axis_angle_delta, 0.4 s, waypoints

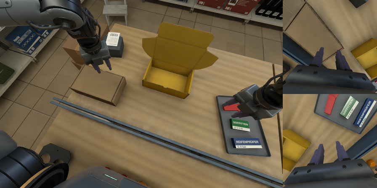R 430 -281 1040, 1 0 -100, -64 -77 -1, 40. L 430 278 1040, -1 -1 -100, 64 -77 0, 40. Base. Camera 213 18 1466, 34 12 -93, 34 -94 0

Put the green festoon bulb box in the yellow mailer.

right position: 0.0 0.1 0.0; rotation: 0.99 0.05 -0.12 0.1
left position: 0.0 0.2 0.0; rotation: 0.98 0.19 -0.10 0.1
base: -0.2 5.8 -8.6
